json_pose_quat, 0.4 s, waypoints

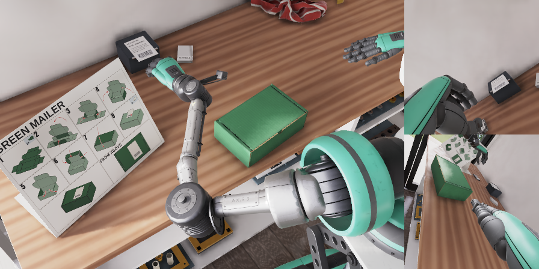R 479 -266 977, 7 20 -98, 34 91 21, 28, tips 55 104 75, 26 142 99, 4 151 105, -18 147 96, -39 123 85. L 637 378 1017, 56 16 -82, -79 -21 -58, 24, tips 15 -27 124, 21 -66 126, 4 -67 125, -13 -67 122, -27 -69 109. Base. Camera -289 599 1924, 59 -21 -78, -35 -94 -1
{"right": {"position": [0.479, -0.266, 0.977], "rotation": [0.015, 0.177, 0.978, 0.106], "gripper": 0.028, "thumb": [0.055, 0.104, 0.075], "index": [0.026, 0.142, 0.099], "middle": [0.004, 0.151, 0.105], "ring": [-0.018, 0.147, 0.096], "little": [-0.039, 0.123, 0.085]}, "left": {"position": [0.637, 0.378, 1.017], "rotation": [0.243, -0.756, 0.580, -0.181], "gripper": 0.024, "thumb": [0.015, -0.027, 0.124], "index": [0.021, -0.066, 0.126], "middle": [0.004, -0.067, 0.125], "ring": [-0.013, -0.067, 0.122], "little": [-0.027, -0.069, 0.109]}, "base": [0.000, 0.000, 0.000]}

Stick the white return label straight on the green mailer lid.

{"right": {"position": [0.480, -0.265, 0.976], "rotation": [0.014, 0.177, 0.978, 0.106], "index": [0.027, 0.144, 0.096], "middle": [0.005, 0.153, 0.102]}, "left": {"position": [0.638, 0.379, 1.016], "rotation": [0.242, -0.756, 0.580, -0.181]}, "base": [0.065, 0.009, -0.023]}
